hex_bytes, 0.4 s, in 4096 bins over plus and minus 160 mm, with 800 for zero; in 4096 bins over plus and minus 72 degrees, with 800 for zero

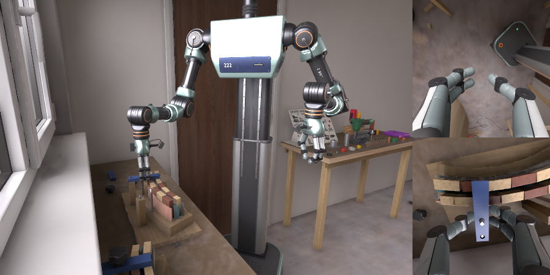R -244 387 931, 1 100 -4, 31 -4 -95, 24, tips 0 -20 144, 12 21 146, -12 20 146. L 374 303 886, 0 100 1, -33 -1 94, 23, tips 0 21 145, 12 -19 146, -12 -19 146. Base. Camera 1320, 0 25 97, 100 1 0

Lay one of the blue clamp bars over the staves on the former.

800800800800800800BBE8007B6810800838802800840802800800800800800800CEF800800800800800800800800800800800800
